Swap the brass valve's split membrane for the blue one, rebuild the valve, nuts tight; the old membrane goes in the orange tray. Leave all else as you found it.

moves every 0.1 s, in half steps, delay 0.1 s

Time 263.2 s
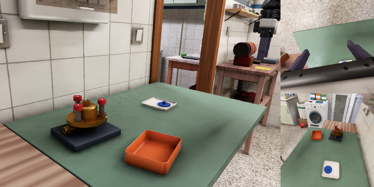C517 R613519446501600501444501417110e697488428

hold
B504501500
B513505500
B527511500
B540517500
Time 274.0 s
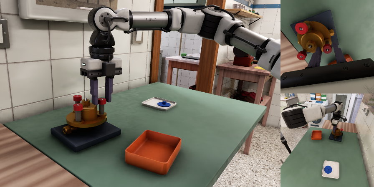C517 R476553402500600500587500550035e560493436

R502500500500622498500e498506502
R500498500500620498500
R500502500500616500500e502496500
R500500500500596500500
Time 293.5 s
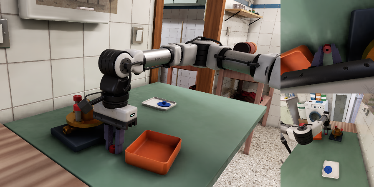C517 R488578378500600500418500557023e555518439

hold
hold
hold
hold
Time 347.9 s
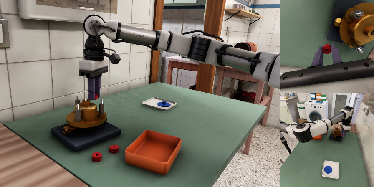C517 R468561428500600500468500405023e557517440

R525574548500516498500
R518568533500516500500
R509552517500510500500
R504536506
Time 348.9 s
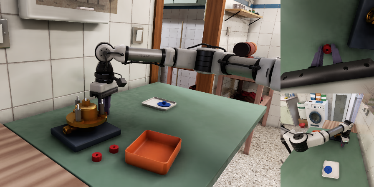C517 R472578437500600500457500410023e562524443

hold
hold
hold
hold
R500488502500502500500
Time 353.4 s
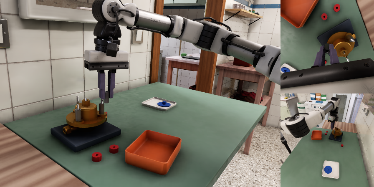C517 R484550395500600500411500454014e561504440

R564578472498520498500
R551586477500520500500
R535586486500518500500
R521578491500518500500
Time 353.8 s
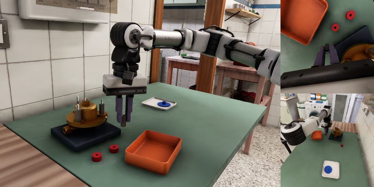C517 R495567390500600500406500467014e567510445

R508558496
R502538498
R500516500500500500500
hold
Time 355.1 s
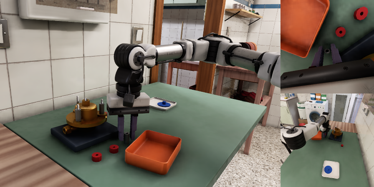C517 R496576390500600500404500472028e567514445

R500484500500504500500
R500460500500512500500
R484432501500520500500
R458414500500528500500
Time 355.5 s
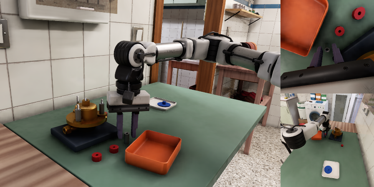C517 R496571390500600500403500476028e567511445

R432410496500532500500
R414416493500532498500
R404426492500532500500
R396434492500532500500
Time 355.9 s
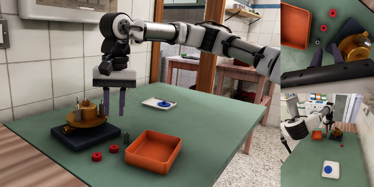C517 R482553389501600500400501498028e555502436

R404454494502532500500
R420482495502532500500
R446502497502526502500
R474506500500514502500
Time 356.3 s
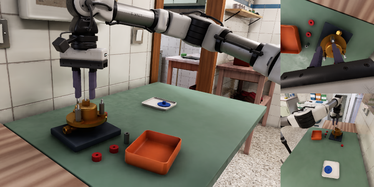C517 R464545387501600500402501520028e544499425

hold
hold
R500500500
R500504500
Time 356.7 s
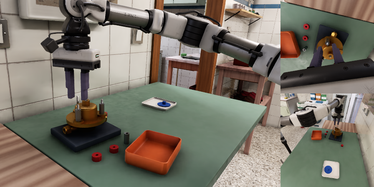C517 R462546387500600500403500524028e543500425

R500528500
R500554500
R500562500
R500550500500500500472
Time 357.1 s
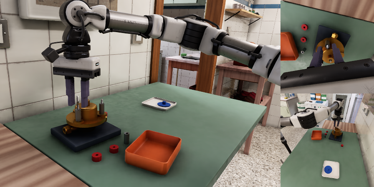C517 R462554387500600500403500523028e543503426

R500530500
R500514500
hold
hold
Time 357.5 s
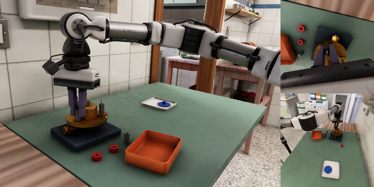C517 R462558387500600500403500524014e543505427

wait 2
R500480500500504500500
R500456500500510500500
R498430500500518500500
R506424502500522500500
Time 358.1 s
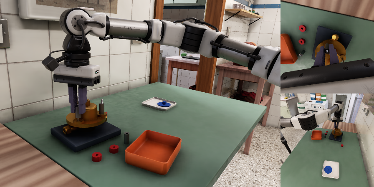C517 R462553387500600500404500528013e543502426

R537450514500522500500
R572490530500522500500
R594528540500522500500
R596548540500524498500
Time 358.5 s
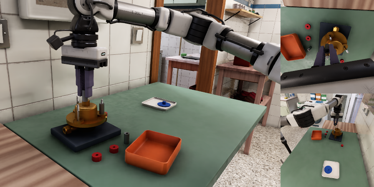C517 R472545391499600500409499543013e554498434

R594560536498522498500
R590566535498522498500
R588572535500522498500
R582576533500522498500
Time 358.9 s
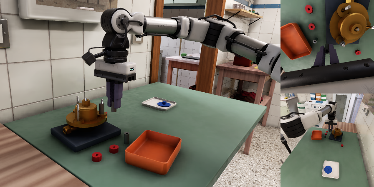C517 R490558399500600500417500556013e570502445

R569574526500522500500e564536534
R551570521498522500500
R527554512500514500500
R510538505
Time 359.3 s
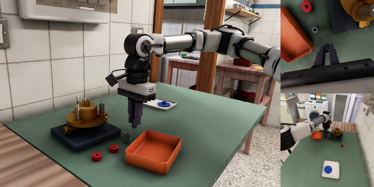C517 R503572404500600500427500568013e581508450

hold
R500506498
hold
hold
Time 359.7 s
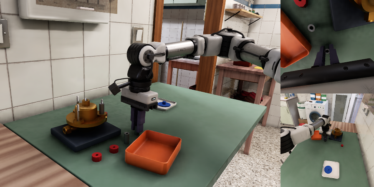C517 R503575404500600500427500569013e580509450

R500502500498500500515
hold
hold
hold
hold
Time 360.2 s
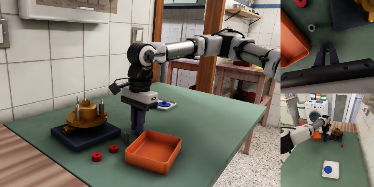C517 R503575404500600500427500569017e581509450

hold
R498484500500504500500
R498458500500512500500
R488434499502520500500
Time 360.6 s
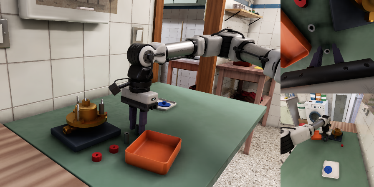C517 R503574404500600499429500570028e581508450

R468420498502528498500
R446418497500530498500
R430422496500532500500
R422428495500532500500
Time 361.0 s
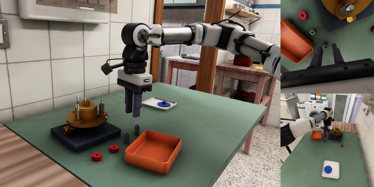C517 R496558403500600500443500582028e574499445

R418434493500534500500
R422450493500532500500
R434474496502532500500
R454492497502526500500
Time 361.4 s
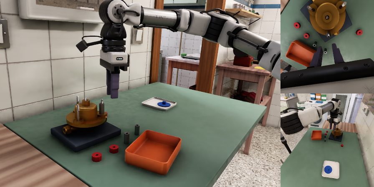C517 R480546402500600499463501593028e561494437

R478500499
hold
hold
hold
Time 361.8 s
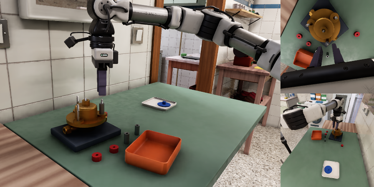C517 R476546402500600500472500596028e559494436

R502530500
R502556500
R502564500
R500548500500500500472
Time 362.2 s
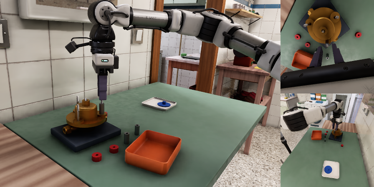C517 R476553402500600500471500596028e559498437

R502530500
R500514500
R500504500
hold
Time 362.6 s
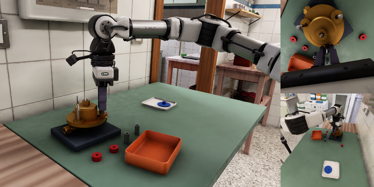C517 R476558402500600500472500596014e559500438

hold
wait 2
R500480500500504500500
R500458500500508500500
R500430500500510500500
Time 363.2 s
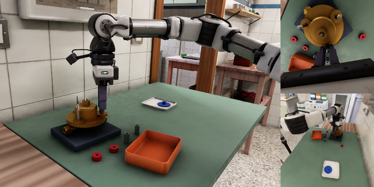C517 R476554402500600500474500597013e559498437

R506424500500512500500
R534450506500514500500
R567490514500514500500
R587528517498514500500
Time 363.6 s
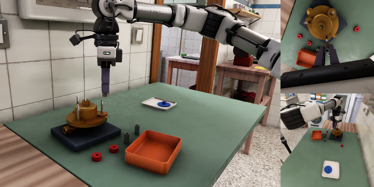C517 R483545403500600500483499599013e565492439

R589548517498514500500
R587562515498514498500
R583566515500514498500
R579572515500514498500
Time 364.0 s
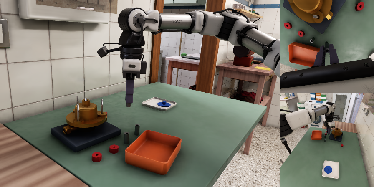C517 R500556406500600500493500600013e581495447

R575574512500514500500
R561574512500514500500
R544568507500512500500
R524552503500508498500
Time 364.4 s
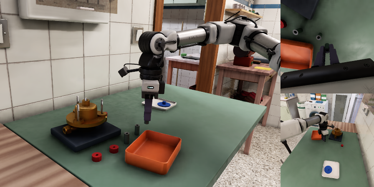C517 R513571409500600500502500600013e592499451

R508536502
R500516500
R500506500
hold
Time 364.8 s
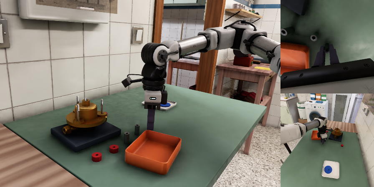C517 R514575409500600500504500600013e592501451

hold
R500502500498500500515
hold
hold
hold
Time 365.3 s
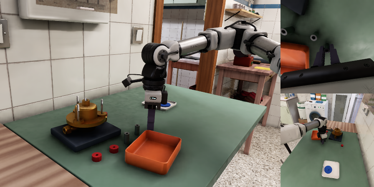C517 R514576409500600499504501600029e592502451

hold
hold
R498484500502502500500
R498460500502506500500
R486438497500508500509
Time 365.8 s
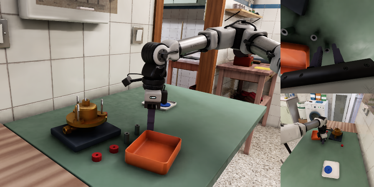C517 R514572409500600500505500600028e592500451

R462428494500512500500
R439430488500514500500
R423438483500514500500
R415446481500514500500
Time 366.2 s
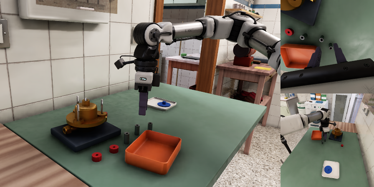C517 R503558407500600500514500599037e584493447

R411450481500514500500
R409454483500514500500
R407458481500514500500
R405464480502514500500
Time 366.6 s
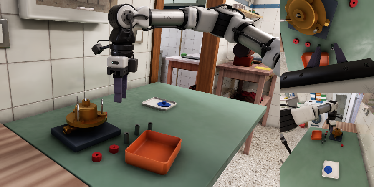C517 R485549403501600499524500597037e567490439

R405470478502514502500
R413484481502514502500
R431500486500514502500
R454510491500512500500
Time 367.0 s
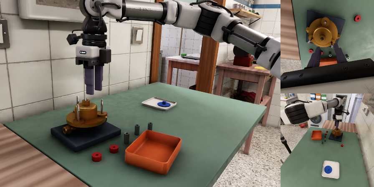C517 R468545399500600500533500594037e552491430

hold
R494502500
hold
hold
R502518500
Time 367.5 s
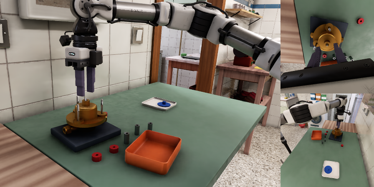C517 R465546399500600500536500593037e550492428

R502534500
R502540500
R500532500500500500463
R500518500
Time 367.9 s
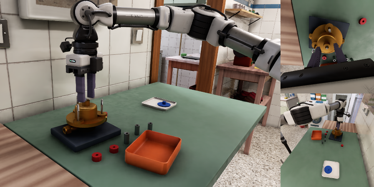C517 R465552399500600500536500593037e550495429

R500510500
hold
hold
hold
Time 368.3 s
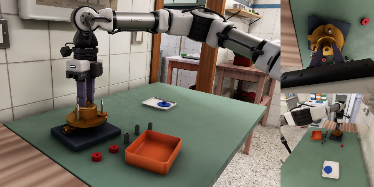C517 R465554398500600500536500593020e550495429

hold
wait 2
R500484500
R500468500
R500446500
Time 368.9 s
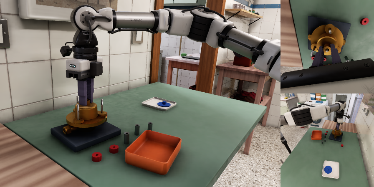C517 R465551399500600500536500593020e550494429

R500432500
R498426500
R504432504
R527442522500504500500
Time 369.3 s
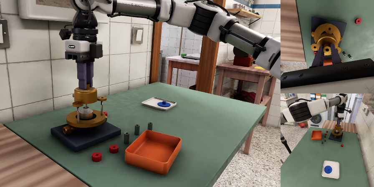C517 R465538399500600500536500593020e551488427

R551456545500508500500e548492535
R570480562500510500500e567512556
R576508567500510500500e577520561
R574532564500510500500
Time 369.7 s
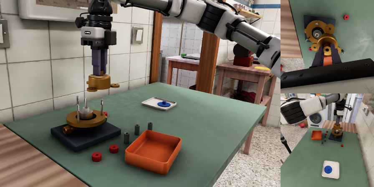C517 R478534410500600500541500591020e563489436

R571548558498510500500
R563566552498510498500
R553578545500512498500
R540590534500510500500
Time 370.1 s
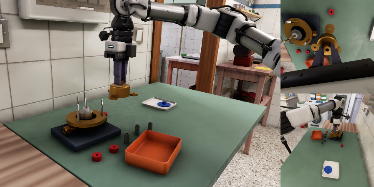C517 R491546420500600500548500588020e577494445

R531594526500510500500
R519592515500510500500
R512580507500510500500
R504558502500506500500
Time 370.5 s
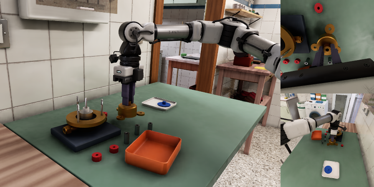C517 R495565424500600500554500584020e582501449

R502536500
R500514500
hold
hold
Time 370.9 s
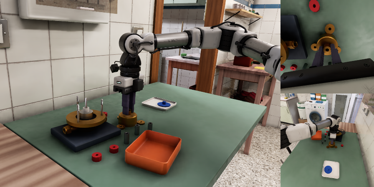C517 R495569424500600500555500584020e581503449

R500504498500500500516
hold
hold
hold
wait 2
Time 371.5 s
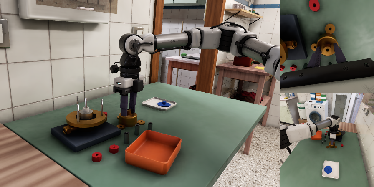C517 R495570424500600500555500584036e581504449

R500484502500502500500
R498462502500504500500
R488438493500508500485
R471428476500510500500
R454430459500510500500
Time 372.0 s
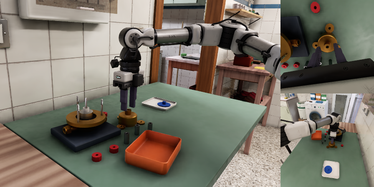C517 R494561423500600500558500581036e579499447

R441438448500510500500
R435448444500512500500
R431454440500512500500
R427462440500510500500
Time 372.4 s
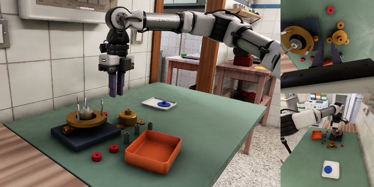C517 R482549413500600500564500577021e566493440

R426468438500510500500
R433484444500512500500
R449504455502512500500
R468514472502508500500
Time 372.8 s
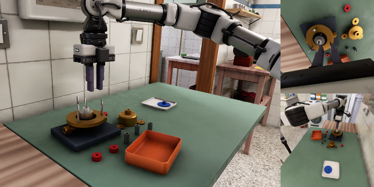C517 R468544401501600500570500571021e552492430

R485512487500504502500
hold
hold
hold
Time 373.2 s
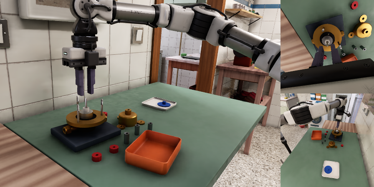C517 R465546398500600500572500569021e550493429

R500520500
R500538500
R502544500
R500534500500500500479
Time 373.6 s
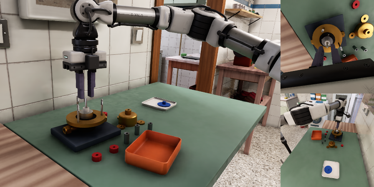C517 R465551398500600500572500570021e550496429

R500522500
R500512500
hold
hold
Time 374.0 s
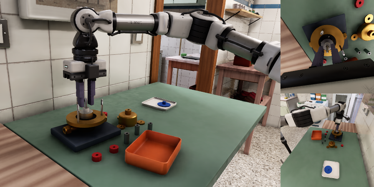C517 R465555398500600500572500570010e550497430

hold
hold
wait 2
R500476500500502500500
R500450500500504500500
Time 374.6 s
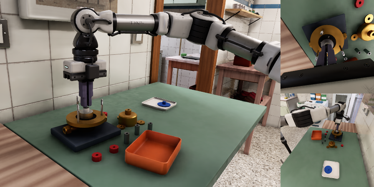C517 R465555398500600500572500569005e550496430

R500422500500506500500
R502416506500508500500
R518440535500508500500
R538480570500508500500
